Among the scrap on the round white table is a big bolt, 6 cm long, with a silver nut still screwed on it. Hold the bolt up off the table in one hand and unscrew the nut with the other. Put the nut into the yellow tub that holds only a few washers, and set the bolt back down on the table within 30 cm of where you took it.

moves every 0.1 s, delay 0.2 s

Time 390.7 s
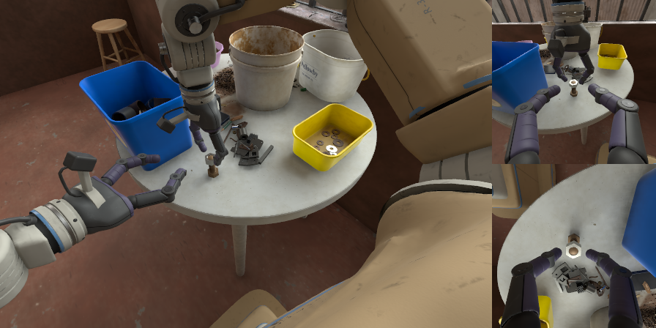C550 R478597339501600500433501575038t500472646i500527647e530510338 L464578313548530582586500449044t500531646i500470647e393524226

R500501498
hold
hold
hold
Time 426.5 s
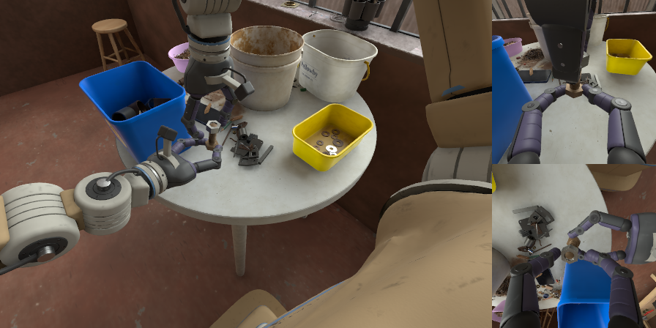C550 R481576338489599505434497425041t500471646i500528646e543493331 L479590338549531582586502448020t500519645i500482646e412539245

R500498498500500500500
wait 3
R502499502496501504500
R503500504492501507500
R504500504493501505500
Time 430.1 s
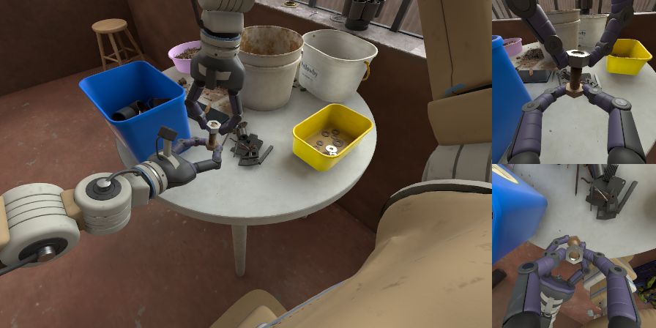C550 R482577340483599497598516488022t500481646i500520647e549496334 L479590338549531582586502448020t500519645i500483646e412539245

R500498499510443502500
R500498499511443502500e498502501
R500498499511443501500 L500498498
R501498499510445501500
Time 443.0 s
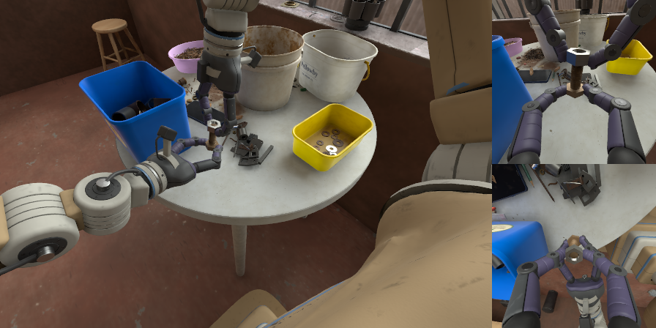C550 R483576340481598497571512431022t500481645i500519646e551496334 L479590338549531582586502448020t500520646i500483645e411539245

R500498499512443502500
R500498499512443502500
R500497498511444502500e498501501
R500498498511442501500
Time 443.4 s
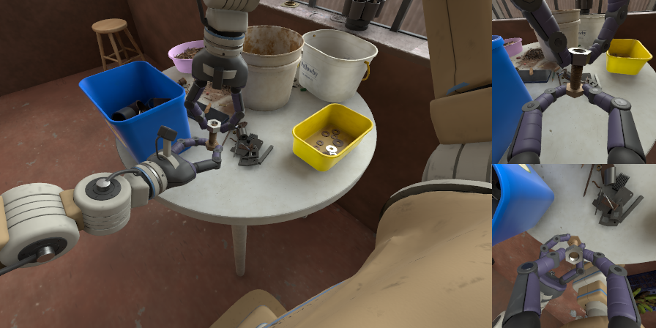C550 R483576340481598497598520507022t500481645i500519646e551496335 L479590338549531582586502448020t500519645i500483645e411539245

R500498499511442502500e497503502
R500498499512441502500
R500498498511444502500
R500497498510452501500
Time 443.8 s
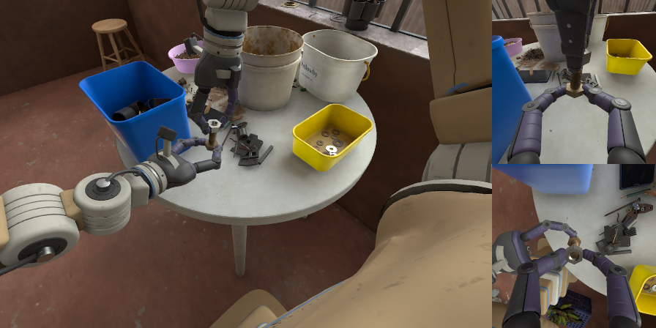C550 R483576340481598496561515578022t500481645i500519646e551496335 L479590338549531582586502448020t500519645i500483645e412539245

R500498498507465501500
R500498499504480501500
R501498499
R501498499500499500500
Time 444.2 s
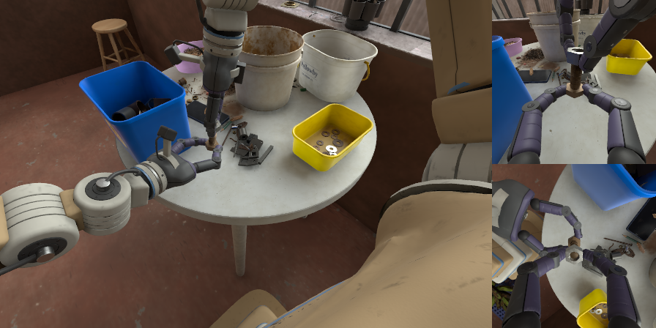C550 R483576340481598497504504600022t500481645i500519646e551495333 L479590338549531582586502448020t500519645i500483645e411539245

hold
R500498498
Rt500510497i500486496
R500498498500501500500t500503499i500495499
R500498499500502500500t500499500i500501500
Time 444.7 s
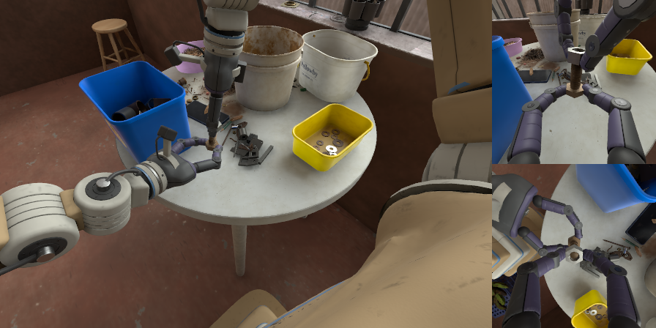C550 R483576340481598497501504600022t500481645i500519646e551495333 L479590338549531582586502448020t500519645i500483645e411539245

R500498499499508500500t500497500i500503500
R500498498497515500500t500495500i500505500
R500499498495525499500t500491500i500508500
R500499498493534498500t500493500
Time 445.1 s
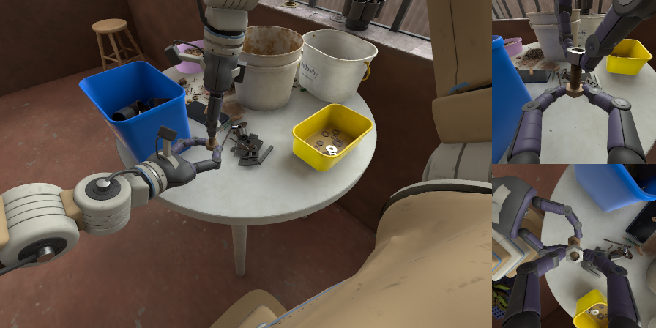C550 R483576340481598497506504600025t500479646i500521647e551495333 L479590338549531582586502448020t500519645i500483646e411539245

R500498499491544498500i500504500 Li500531485
R500498499490553498500
R500499499490557498500
R500499498490557498500
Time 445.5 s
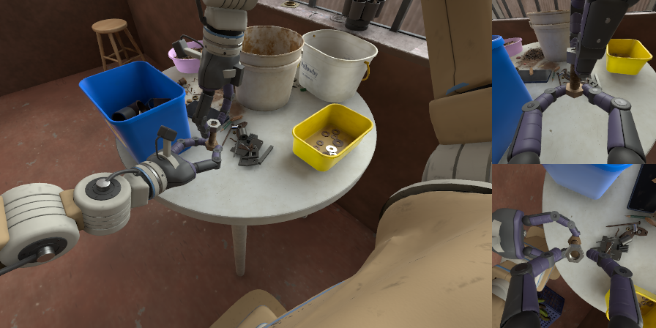C550 R483576340481598496550513586041t500471646i500528647e551497335 L479590338549531582586502448020t500519645i500483646e411539245

R500498498489558498500e498506504
R500498498489556498500
R500499498489557498500
R500499498490557498500
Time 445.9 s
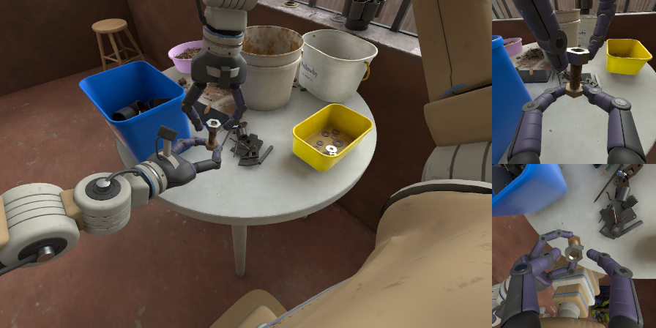C550 R483576340481598497596519520041t500471646i500528647e550500337 L479590338549531582586502448020t500519645i500482646e411539245

R500499499490558498500e498503502
R500499499490557498500e499497498
R500498498489558499500
R500498498489557499500e498502501
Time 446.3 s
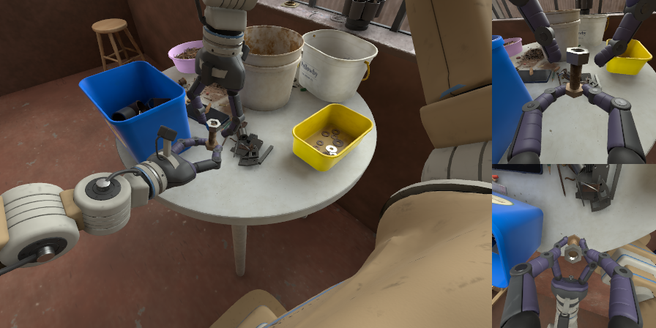C550 R483576340482598497580513441041t500471646i500528647e550502338 L479590338549531582586502448020t500519645i500482646e411539245

R500498499489558498500e498498499
R500499499489557498500
R500498498490557498500e497502501
R500499498490556498500e498498499
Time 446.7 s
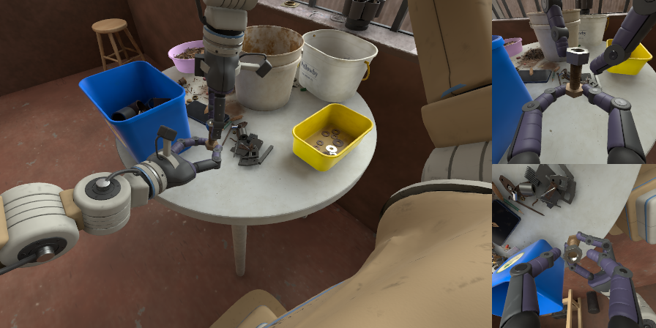C550 R483576340481598497510499401041t500471646i500528647e550501338 L479590338549531582586502448020t500519645i500482646e411539245

R500499498491549499500
R500498499493541499500
R500498499495530499500
R500499499496521499500
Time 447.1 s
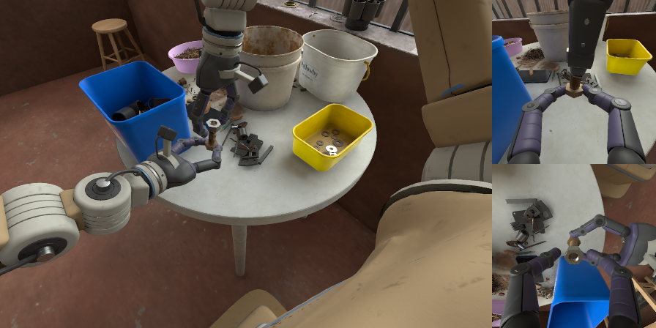C550 R483576340482598498438486423041t500471646i500528647e550501338 L479590338549531582586502448020t500519645i500482646e411539245

R500499498498511500500
hold
hold
R500498498500500500500
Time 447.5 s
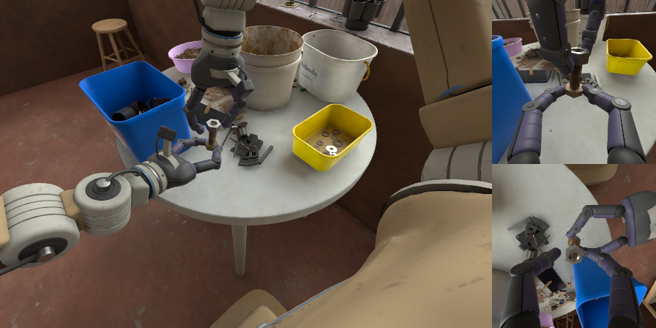C550 R483576340482598498416483448041t500471646i500528647e549502338 L479590338549531582586502448020t500519645i500482646e412539245

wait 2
R500499499
Rt500505500i500494500 Li500531483
Rt500511500i500488500
R500498499t500511500i500488500
Rt500502500i500496499
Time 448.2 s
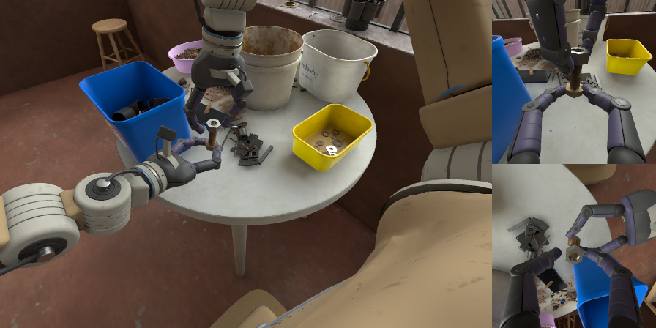C550 R483576340482598498416483448036t500473646i500526647e549502339 L479590338549531582586502448020t500519645i500483646e411540245

Rt500505498i500491496
Rt500510496i500484493
R500498498500499500500t500514495i500481493
R500498498502492500500i500483494
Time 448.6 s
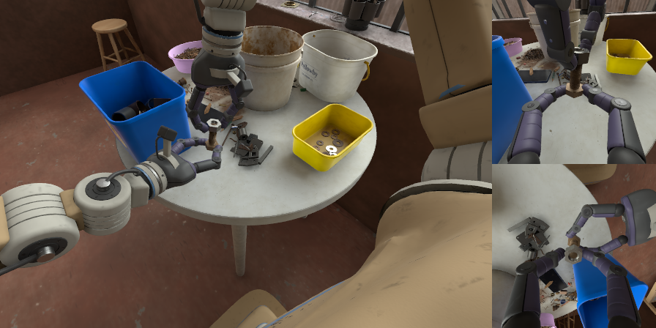C550 R483576340482598498416483448023t500479646i500519646e549502339 L479590338549531582586502448020t500519645i500483646e411540245

R500498498503484500500i500483494e498496497
R500498499505471501500
R499498499508459501500i500482493
R500498499510450501500
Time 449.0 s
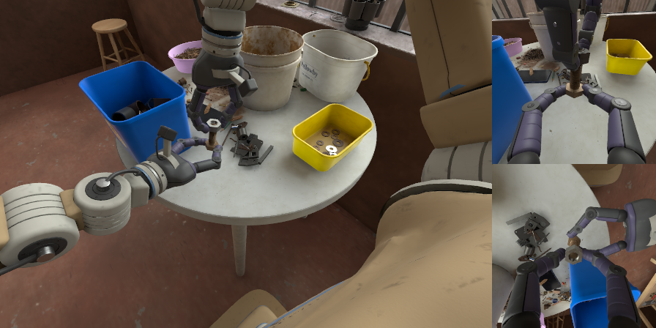C550 R483576340482598497425485436022t500480645i500518646e549501338 L479590338549531582586502448020t500519645i500483646e411539245

R500498498510445501500e498493496
R500498498511443501500
R500498498511443501500
R500498499511443501500
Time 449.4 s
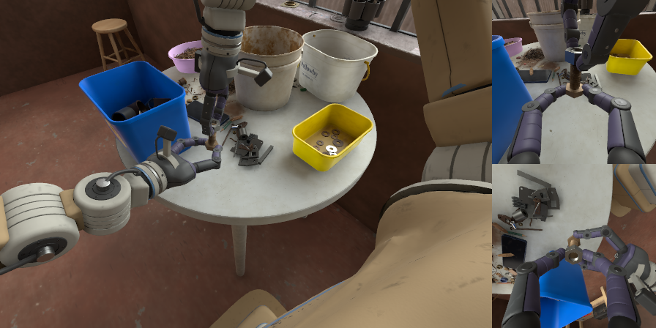C550 R482576340482598497488495401022t500480645i500518646e550500337 L479590338549531582586502448020t500519645i500483646e411540245

R500498499510442501500e499494495
R500498499511443501500
R500497498511443502500
R500497498511442502500e499500500
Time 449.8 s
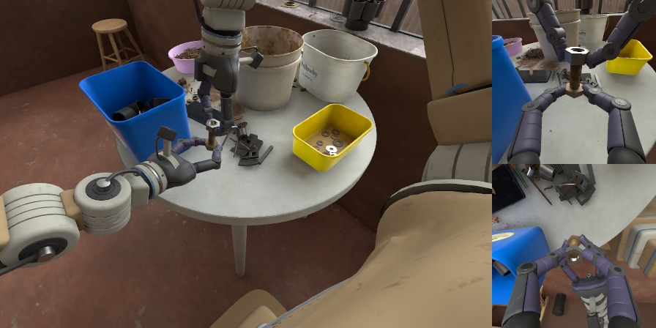C550 R483576340482598497563509423022t500480645i500518646e550497335 L479590338549531582586502448020t500519645i500483646e411539245

R500498499511443501500
R500498499511443501500e497502502
R500498498511443501500
R500498498510442501500
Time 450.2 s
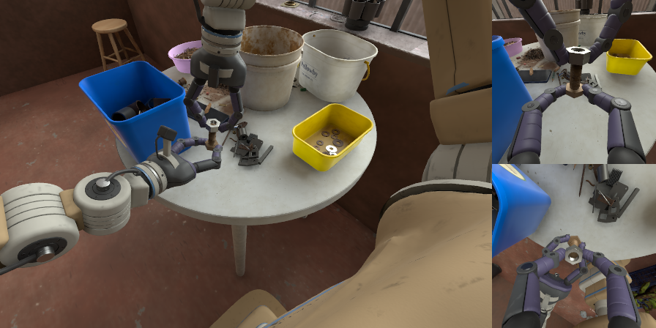C550 R482575340482598498598518495022t500480645i500518646e550495334 L479590338549531582586502448020t500519645i500483646e411539245

R500498499510442501500e498502501
R500498499510443502500
R500498499511444502500e499502501
R500497498510448501500
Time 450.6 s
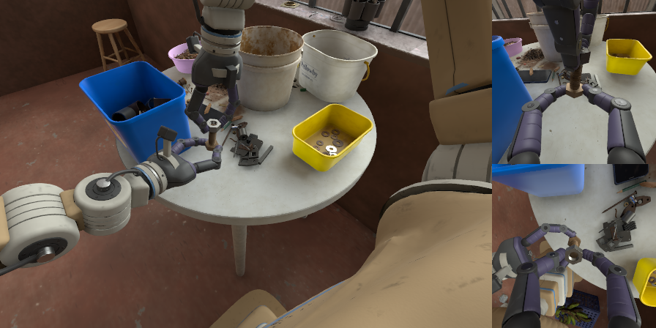C550 R482575340482598497568514572022t500480645i500518646e549495334 L479590338549531582586502448020t500519645i500483646e412539245

R500498498509454501500
R500498498505471501500
hold
hold
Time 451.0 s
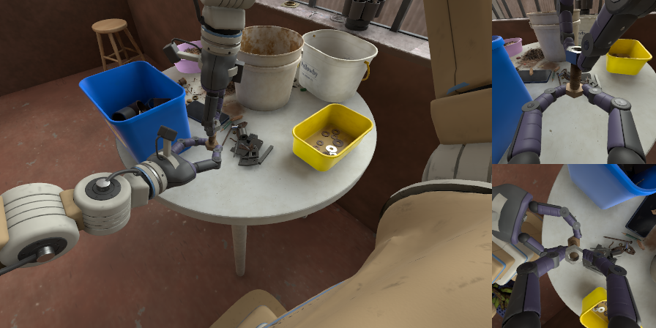C550 R482575340482598498506503600022t500480645i500518646e550495333 L479590338549531582586502448020t500519645i500483646e412539245

hold
Rt500506498i500491497
R500498499500502500500t500501500i500499500
R500498499499508499500t500498500i500502500
R500498499498515499500t500496500i500504500
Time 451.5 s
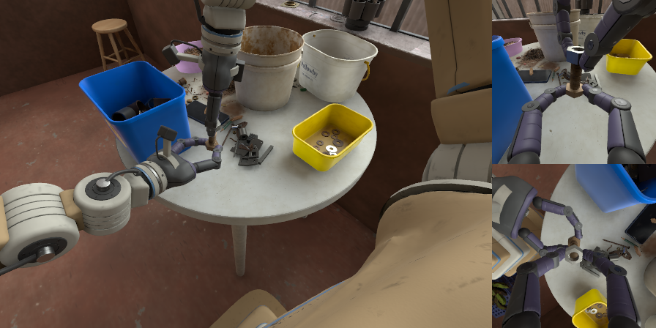C550 R482575340482598497502503600022t500480646i500519646e550495333 L479590338549531582586502448020t500519645i500483646e411539245

R500498498495528499500t500492500i500508500
R501498498493539499500t500492500i500509500
R501499499491548499500t500495500i500506500
R500499499490554499500
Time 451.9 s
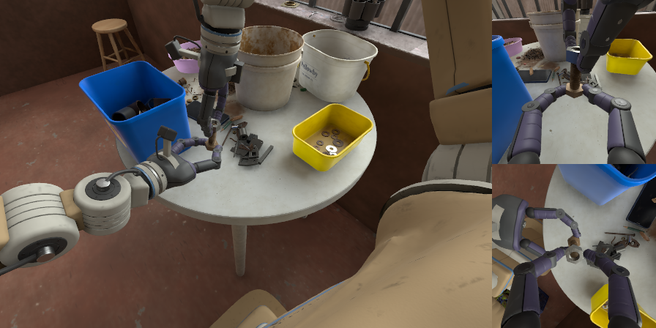C550 R482575340482598497531508595034t500474646i500524646e549495334 L479590338549531582586502448020t500519645i500483646e411539245

R500499498489557498500
R500498498489558498500
R500499498490558498500
R500499499490558498500
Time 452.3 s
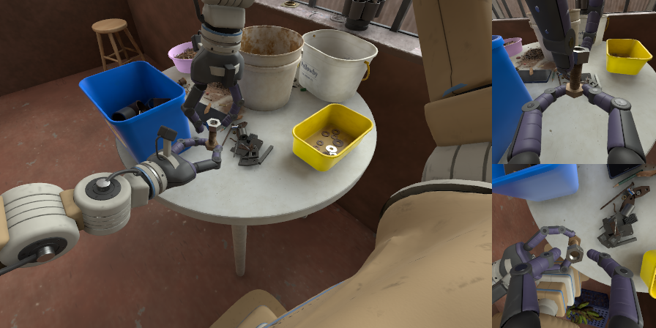C550 R483575340482598497588517545041t500471646i500529646e550499336 L479590338549531582586502448020t500519645i500483646e411539245

R500499499489558498500e496501500
R500498498489558498500
R500498498490558498500e497500500
R500499498490558498500e498498499
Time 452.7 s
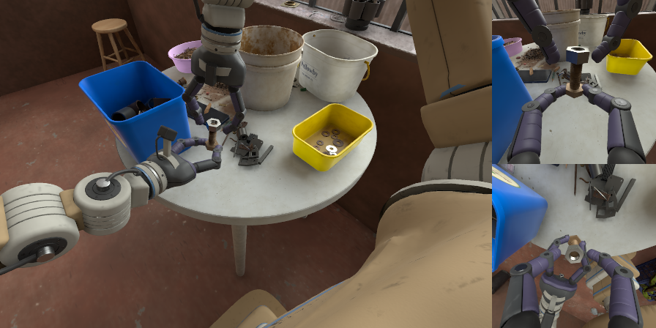C550 R483575340482598496592515464041t500471646i500529646e549501338 L479590338549531581586502448020t500519645i500483646e411539245

R500499498490557498500
R500498498489558498500e497502501
R500498499490557498500e498499499
R500498499490558498500
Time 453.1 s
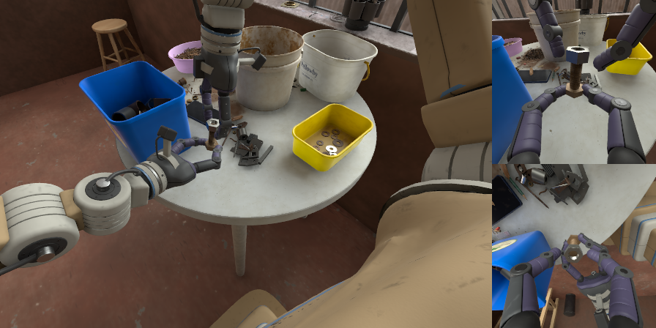C550 R482575340482598496536503407041t500471646i500529646e549500337 L479590338549531582586502448020t500519645i500483646e411539245

R500498498490558498500e498503502
R500499499490557498500e498500500
R500499499491552498500
R500499498492547498500e498501500
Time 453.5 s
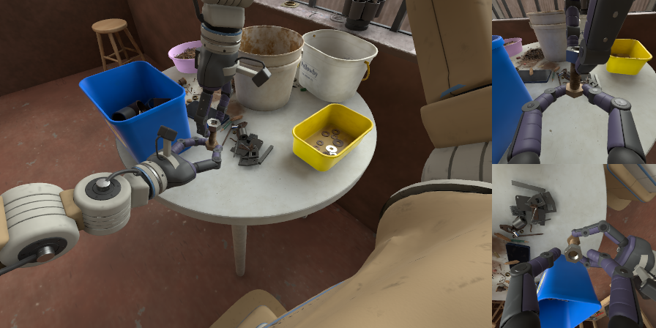C550 R482575340482598497456489411041t500471646i500529646e549501338 L479590338549531582586502448020t500519645i500483646e411539245

R501499498494536499500
R500498498496523500500
R500498499498511500500
hold
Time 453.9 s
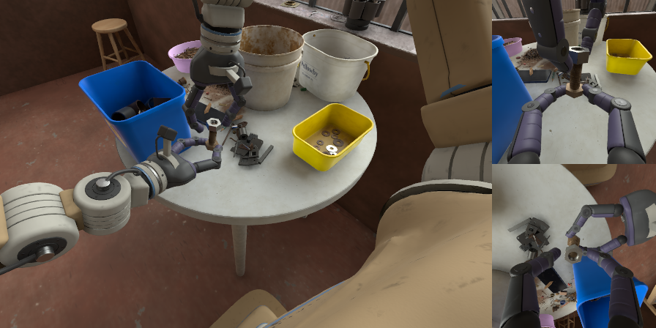C550 R483575340483598497414483452041t500471646i500529646e549500337 L479590338549531582586502448020t500519645i500483646e411539245

hold
R500499498500500500500t500505500i500494500
Rt500511500i500488500
Rt500511500
Rt500502500i500497500
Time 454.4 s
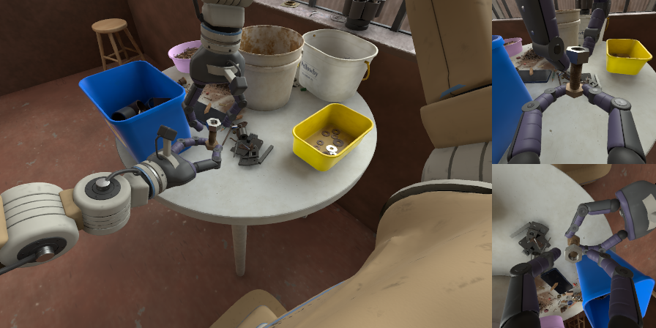C550 R482575340483598497411483457040t500472646i500528646e549501338 L479590338549531582586502448020t500519645i500483646e411539245

Rt500505498i500492497
Rt500510496i500484494
R500498498501499500500t500513495i500482493
R500498498502492500500
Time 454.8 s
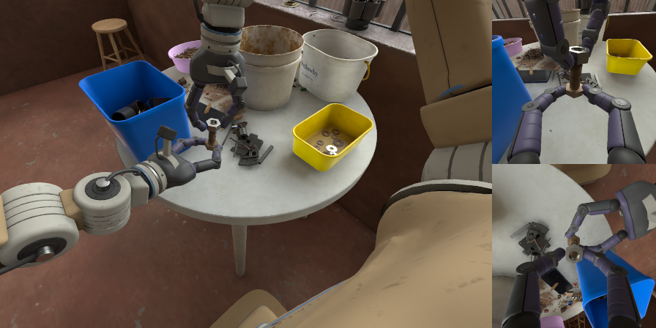C550 R482575340483598497411483457026t500478646i500521647e549501338 L479590338549531582586502448020t500519645i500483646e411539245

R500498498503483500500t500513495i500482493
R500498499505469501500t500513496
R500498499508456502500
R501498499510448502500e499493496
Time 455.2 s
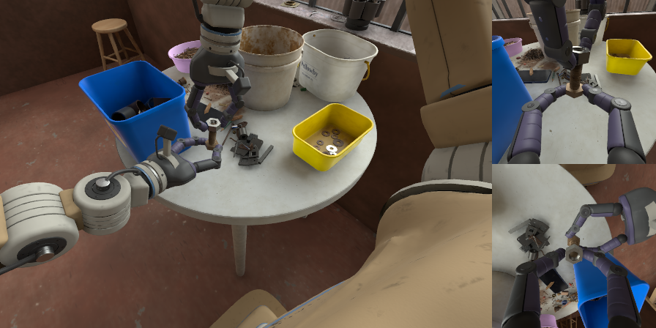C550 R482575340483598497417484447024t500480645i500520646e549501337 L479590338549531582586502448020t500519645i500483646e411539245

R501498498510444502500
R500498498511442501500
R500498498511443502500
R500498498511442502500e498492494
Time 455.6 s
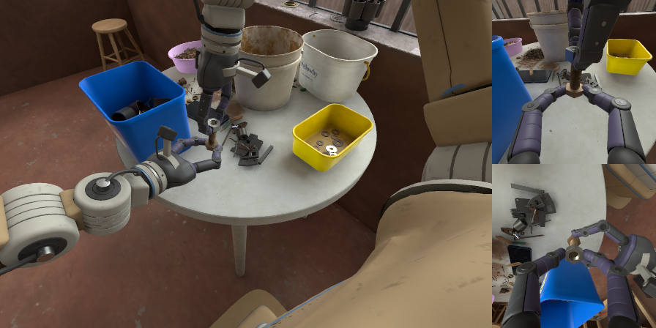C550 R483575340482598497471492405023t500480646i500520646e549499336 L479590338549531582586502448020t500519645i500483646e411539245

R500498499510443502500
R500498499511441501500
R500498499510443501500e498501500
R501498498510443502500
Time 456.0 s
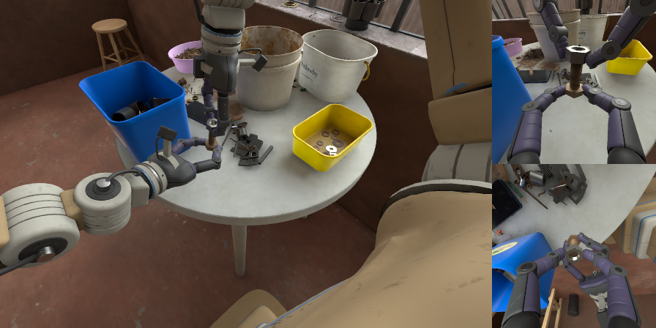C550 R482575340482598497551506414024t500480646i500520646e550496334 L479590338549531582586502448020t500519645i500483646e411540245

R501498498510443502500e499503502
R500497499511443502500
R500498499510443502500
R500498499510442502500e498501501
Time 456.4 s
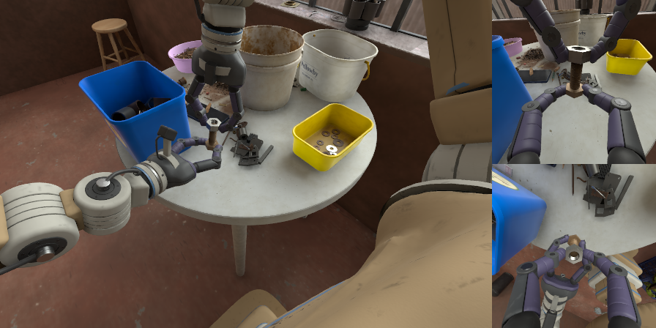C550 R483575340482598496597516480024t500480646i500520646e550496334 L479590338549531582586502448020t500519645i500483646e411539245

R500498498510442502500
R500498498511442502500e498502501
R500498498511443502500
R500498498510444502500
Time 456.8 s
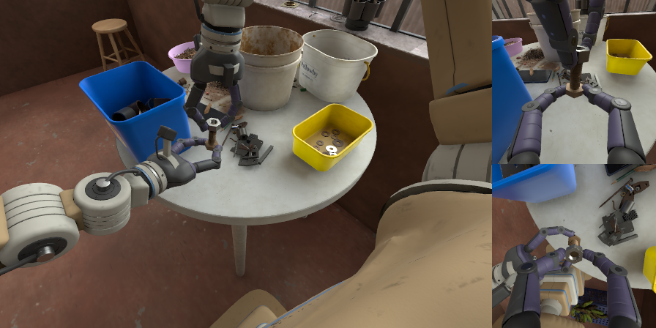C550 R483575340483598496579516559024t500480646i500520646e549495334 L479590338549531582586502448020t500519645i500483646e411539245

R500497499509450501500
R500497499506467501500
R500498499
hold
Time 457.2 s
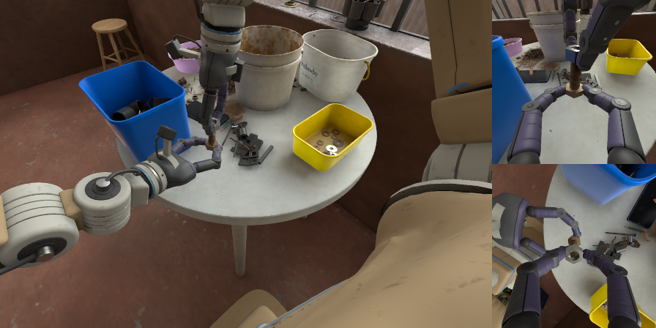C550 R483575340483598497515506599024t500480646i500520646e549494333 L479590338549531582586502448020t500519645i500483646e411539245

hold
Rt500509496i500486495
R500498498500502500500t500503499i500495499
R500498498499508500500t500499500i500501500
R500498498497515499500t500497500i500503500
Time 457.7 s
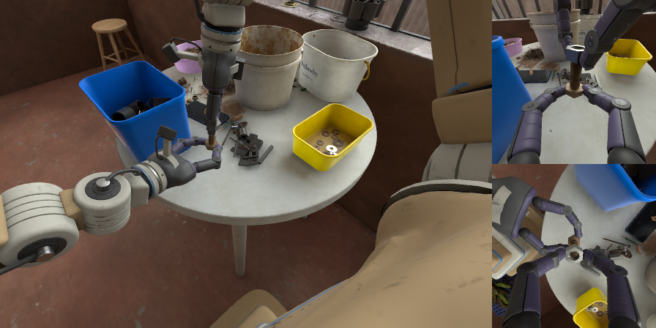C550 R483575340483598497504504600024t500480646i500520646e549494332 L479590338549531582586502448020t500519645i500483646e411539245

R500498498495527499500t500495500i500505500 Lt500479490i500532483
R500498499493538499500t500492500i500508500
R501499499492548498500t500494500i500506500
R501499499490554498500t500497500
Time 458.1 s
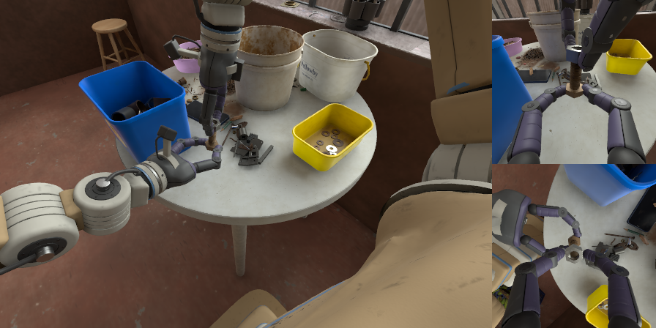C550 R483575340483598496525508597030t500476646i500523646e549495333 L479590338549531581586502448020t500519645i500483646e411539245

R500498498490558498500
R500498498490558498500
R499499498490558498500e497506504
R500499499490557498500
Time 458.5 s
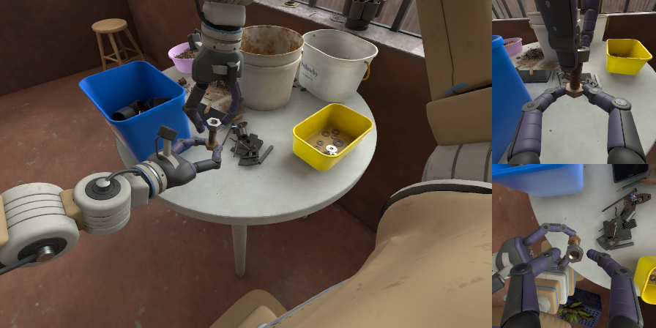C550 R483575340483598496583517554041t500471646i500528646e550498336 L479590338549531582586502448020t500519645i500483646e411539245

R500499499490557498500
R500499498490558498500e498502502
R500499498490557498500
R500498498490556498500e498500500
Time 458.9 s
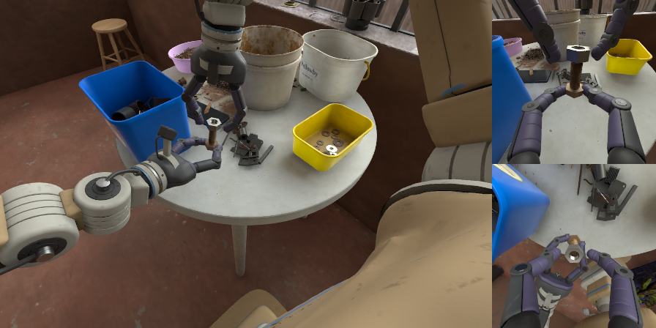C550 R483575340482598496595516473041t500471646i500529646e549501337 L479590338549531582586502448020t500519645i500483646e411539245

R500499499490557498500e498500499
R500498499490558498500e498499499
R500498498490557498500
R500499498490558498500e498501501
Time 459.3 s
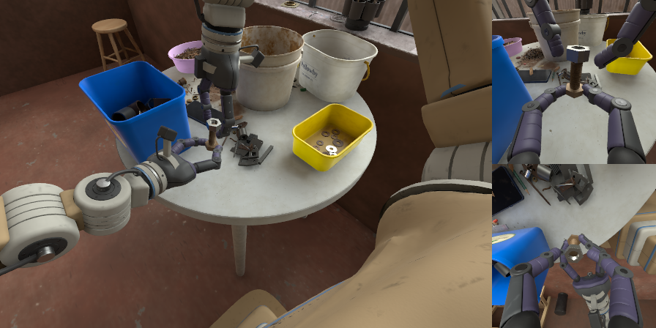C550 R483575340482598496544505410041t500471646i500529646e549500337 L479590338549531581586502448020t500519645i500483646e411539245

R500499498490557498500e498499499
R500498498490557498500
R500498499490553498500e498502501
R500499499492546499500e498498499
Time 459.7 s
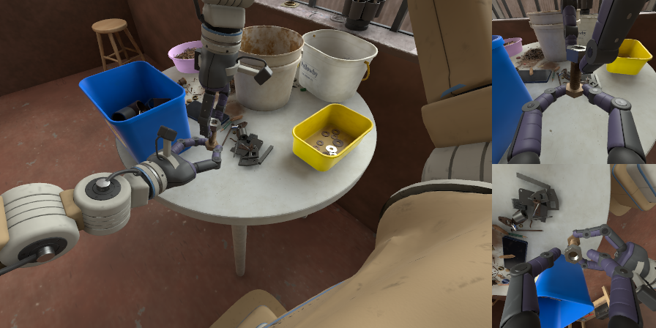C550 R483575340482598497466491407041t500471646i500529646e549500337 L479590338549531582586502448020t500519645i500483646e411539245

R500499498494534499500
R500498498496522499500
R500499499498511500500
hold
